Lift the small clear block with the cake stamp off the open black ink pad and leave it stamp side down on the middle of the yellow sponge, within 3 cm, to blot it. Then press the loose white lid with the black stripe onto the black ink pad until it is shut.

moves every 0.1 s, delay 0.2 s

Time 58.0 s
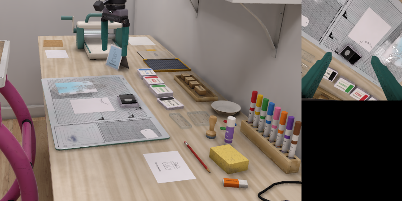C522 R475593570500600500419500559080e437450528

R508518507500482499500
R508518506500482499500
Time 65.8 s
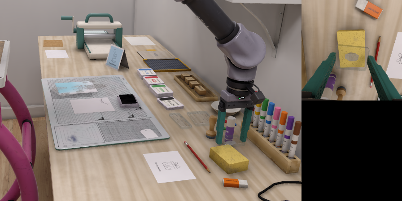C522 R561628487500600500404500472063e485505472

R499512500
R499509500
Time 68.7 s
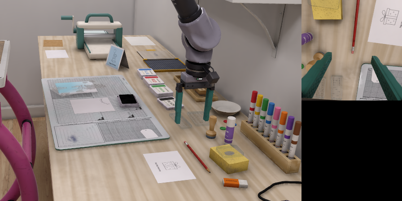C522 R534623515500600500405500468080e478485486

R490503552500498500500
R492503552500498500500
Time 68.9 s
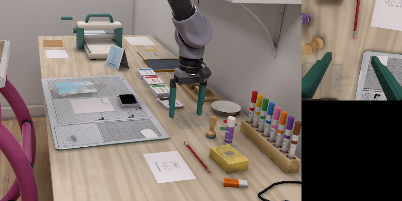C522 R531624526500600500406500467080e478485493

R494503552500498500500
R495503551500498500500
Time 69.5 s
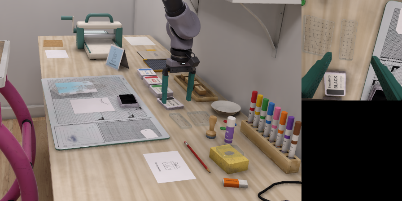C522 R528627560499600500407500463080e478492515

R496503551500498499500
R496502547
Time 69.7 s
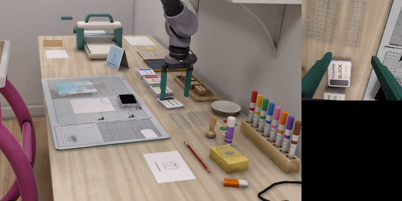C522 R527628572500600500408500461080e477496523

R497502536500499500500
R498500525
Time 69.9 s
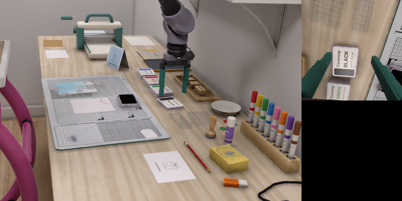C522 R526628582500600500408500460080e476500530

R499499513
hold
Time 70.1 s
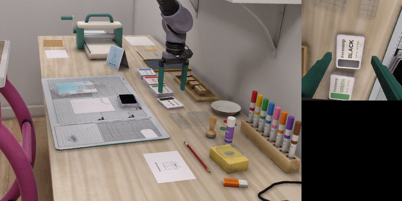C522 R526629588500600500408500460080e476502533

hold
hold
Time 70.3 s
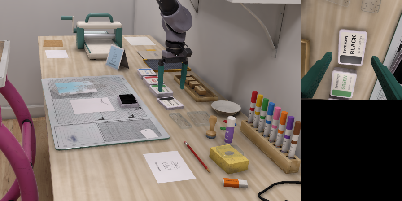C522 R526629589500600500408500460080e475503534

hold
R499499499
R499499498
R499499497e503501495
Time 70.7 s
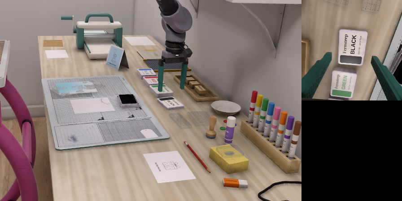C522 R526629589500600500408500460080e475503534

hold
hold
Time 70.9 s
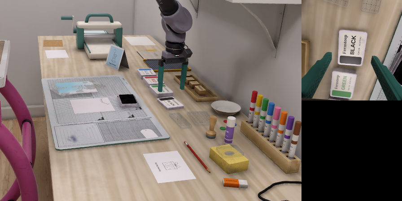C522 R526629589500600500408500460080e476503533

R499500501
R500509500
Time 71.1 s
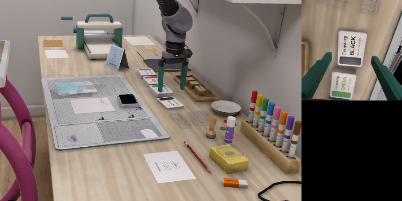C522 R526629588500600500408500460080e476503533

R500518500
R499523500
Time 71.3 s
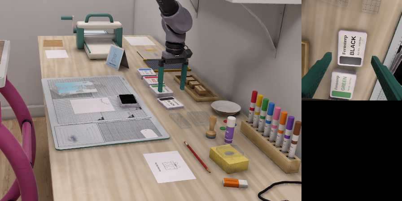C522 R526631589500600500408500460080e477505533

R499522500
R500518500
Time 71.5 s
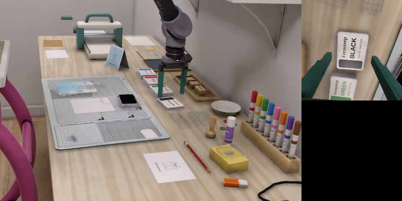C522 R526636589500600500408500460080e477509534

R499513500
R499506500
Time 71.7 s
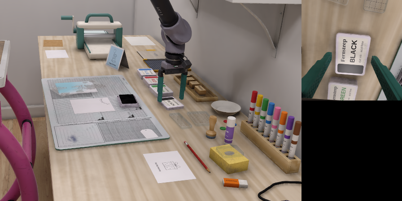C522 R526641588500600500408500460080e478512535

hold
hold
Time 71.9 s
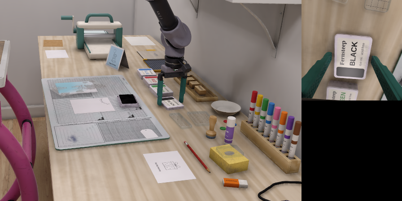C522 R526643589500600500408500460080e478513535

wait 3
R499498501
hold
hold
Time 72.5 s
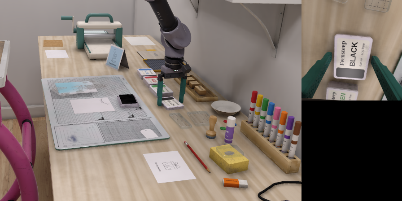C522 R526643589500600500408500460080e478513535

hold
R499499500500500500481
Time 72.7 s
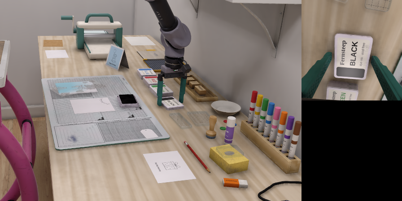C522 R526643589500600500408500460080e478514535

hold
hold
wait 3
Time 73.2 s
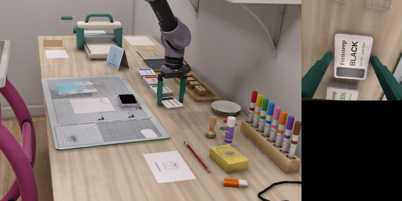C522 R526643589500600500408500460069e478514535

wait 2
R499487500
R497474500
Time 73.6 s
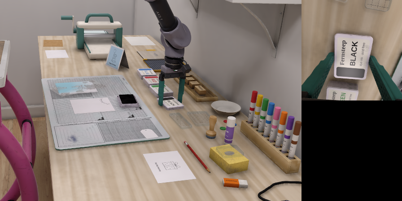C522 R526643589500600500408500460069e478514535

R489464501
R477463503
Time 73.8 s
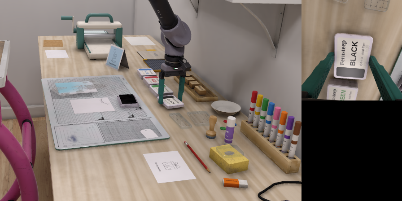C522 R526638589500600500408500460069e477509535

R463472506500499500500
R452486507
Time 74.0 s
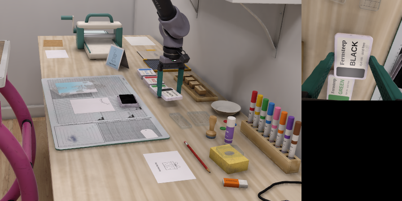C522 R521630590500600500408500460069e475501534

R448494507500499500500
R446495508
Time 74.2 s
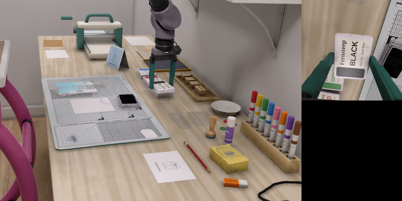C522 R511627591500600500409501459069e471493535

R447496508499499501500
R448496507499498501500
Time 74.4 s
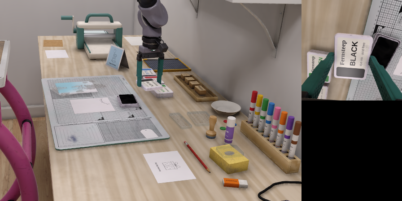C522 R500626593501600501409501458069e467488538

R449496507
R452496507500499500500
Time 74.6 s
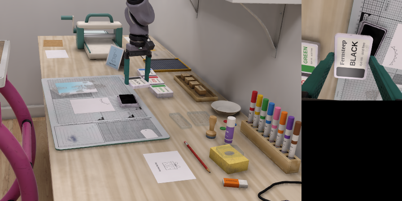C522 R488625594500600500410500457069e462484542

R462497505
R473498503500499500500
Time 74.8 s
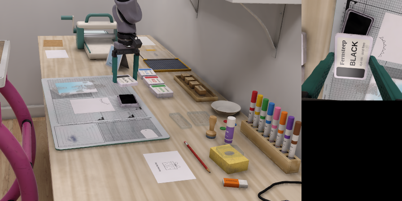C522 R478625596500600500410500456069e457480545

R486498501
hold
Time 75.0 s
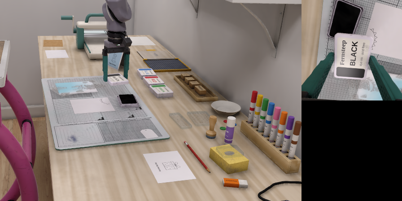C522 R472624597500600500410500456069e454478547

hold
hold
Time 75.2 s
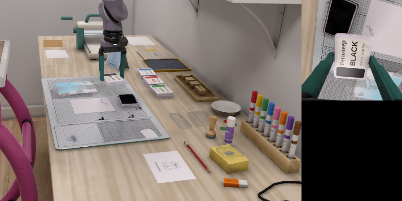C522 R470624597500600500410500456069e453478548

R508499495500504500500
R517499489500508500500
